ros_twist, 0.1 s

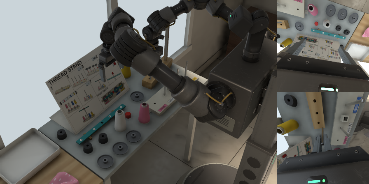R 558 -29 168, 1 0 -100, -97 -24 -1, 9. L 545 274 319, 0 0 -100, 0 100 0, 110. Camera -303 1138 1309, 46 -57 -68, -78 -63 0

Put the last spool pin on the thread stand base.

right_twist: {linear: {x: -0.155, y: 0.149, z: -0.029}, angular: {x: 0.00, y: 0.00, z: 0.00}}
right_gripper: {position: 0.000}
left_twist: {linear: {x: 0.000, y: 0.000, z: 0.000}, angular: {x: 0.00, y: 0.00, z: 0.00}}
left_gripper: {position: 0.110}
